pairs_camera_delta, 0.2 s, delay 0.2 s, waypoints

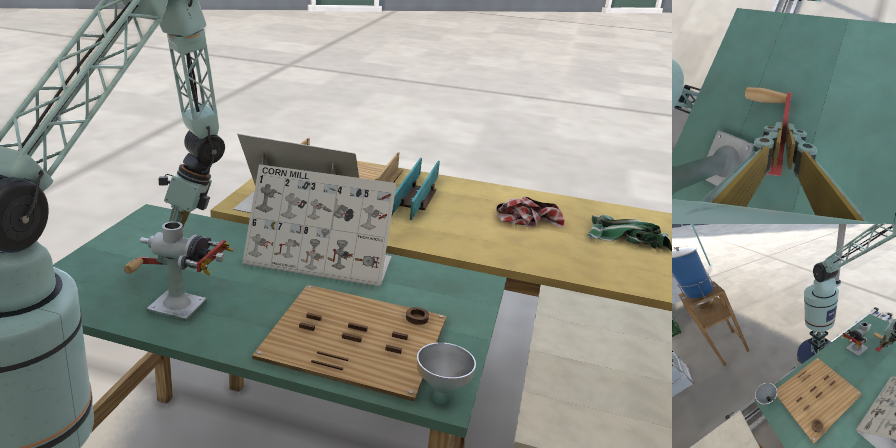R -480 87 1957, -37 89 26, 13 -22 97, 8. Base. Camera 1010, 5 -90 -43

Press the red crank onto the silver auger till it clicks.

position x=+3 y=-19 z=+18 rotation rx=-16.4 ry=+14.3 rz=+1.4 grip=-8 | base forward=+0 left=+1 turn_left=+0.0
